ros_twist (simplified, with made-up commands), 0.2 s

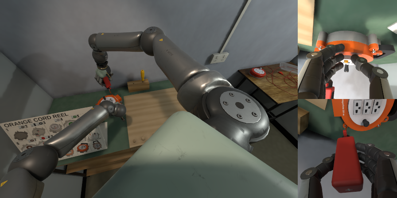R 741 -258 1007, 30 2 -95, -1 100 1, 35, tips 0 -27 144, 23 24 145, 0 26 146, -23 21 146. L 595 -183 873, 68 -7 -73, 10 100 -1, 13, tips 0 17 145, 23 -15 147, 0 -15 147, -23 -15 147. Base. Head -46 52. Camera 104 -54 1540, 43 -44 -78, -72 -70 0

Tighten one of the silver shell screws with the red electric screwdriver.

right_twist: {linear: {x: -0.002, y: -0.002, z: 0.010}, angular: {x: -0.03, y: 0.01, z: 0.33}}
right_gripper: {position: 0.021}
right_thumb: {thumb_x: 0.000, thumb_y: 0.000, thumb_z: 0.000}
right_index: {index_x: 0.000, index_y: 0.000, index_z: 0.000}
right_middle: {middle_x: 0.000, middle_y: 0.000, middle_z: 0.000}
right_ring: {ring_x: 0.000, ring_y: 0.000, ring_z: 0.000}
left_twist: {linear: {x: 0.000, y: -0.002, z: 0.000}, angular: {x: 0.00, y: 0.00, z: 0.00}}
left_gripper: {position: 0.018}
left_thumb: {thumb_x: 0.000, thumb_y: 0.000, thumb_z: 0.000}
left_index: {index_x: 0.000, index_y: 0.000, index_z: 0.000}
left_middle: {middle_x: 0.000, middle_y: 0.000, middle_z: 0.000}
left_ring: {ring_x: 0.000, ring_y: 0.000, ring_z: 0.000}
cmd_vel: {linear: {x: 0.000, y: 0.000}, angular: {z: 0.00}}
head: {pan: 0.00, tilt: 0.00}
